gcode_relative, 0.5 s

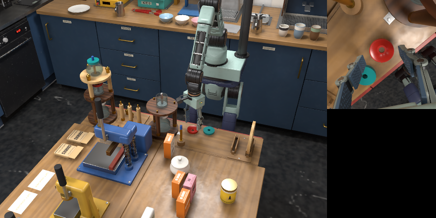R 471 9 59, 0 -1 -100, -48 -88 0, 74. Base. Camera 1775 402 1172, -74 -31 -60, -37 93 -3

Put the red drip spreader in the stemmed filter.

G91 G1 X-0.4 Y-0.9 Z-17.3
